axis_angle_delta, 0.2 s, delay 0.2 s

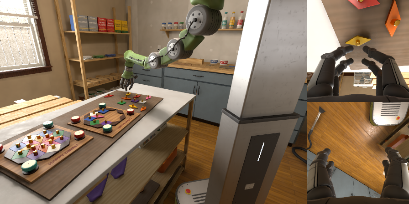R 315 -425 147, 0 0 -100, 0 100 0, 126, tips 18 -74 147, 18 74 147, -18 74 147, -18 -74 147. L 630 513 63, 15 15 -98, -70 72 0, 21, tips 19 19 147, 18 -18 146, -18 -19 146, -18 18 146. Base. Camera -613 558 442, 91 -19 -37, -20 -98 2

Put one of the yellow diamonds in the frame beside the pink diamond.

right position: 0.0 0.0 0.0; rotation: 0.33 -0.94 0.05 0.1
left position: 0.0 0.0 -1.6; rotation: 0.20 -0.90 0.38 0.1; gripper: 2.1; thumb: 0.0 0.1 0.0; index: 0.0 -0.1 0.0; middle: 0.0 0.1 0.0; ring: 0.0 -0.1 0.0
base: 0.0 0.0 0.0
